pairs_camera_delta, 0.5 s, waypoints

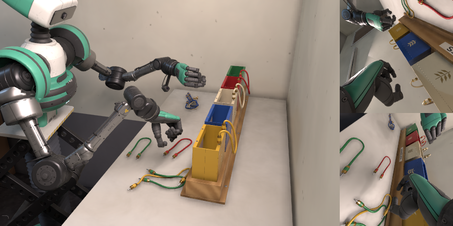R 0 105 1057, 27 94 21, 58 -33 74, 10, tips 18 29 106, 18 65 108, 7 43 74, -10 40 66, -22 39 59. L 141 -118 1223, 98 16 -11, 17 -41 90, 10, tips 18 -29 106, 17 -65 108, 6 -44 74, -10 -40 66, -21 -39 60. Base. Camera 641, -1 -91 -42

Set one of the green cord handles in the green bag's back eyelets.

R: position x=-41 y=+73 z=-7 rotation rx=+7.9 ry=-2.1 rz=+19.7 grip=+1 thumb thumb_x=+0 thumb_y=-1 thumb_z=+0 index index_x=+0 index_y=+0 index_z=+0 middle middle_x=+0 middle_y=+0 middle_z=+0 ring ring_x=+0 ring_y=+0 ring_z=+0 little little_x=+0 little_y=+0 little_z=+0 | L: position x=+0 y=+0 z=+0 grip=+1 thumb thumb_x=+0 thumb_y=+0 thumb_z=+0 index index_x=+0 index_y=+0 index_z=+0 middle middle_x=+0 middle_y=-1 middle_z=-1 ring ring_x=+0 ring_y=+0 ring_z=+0 little little_x=+0 little_y=+0 little_z=+0 | base forward=+0 left=+0 turn_left=+0.0
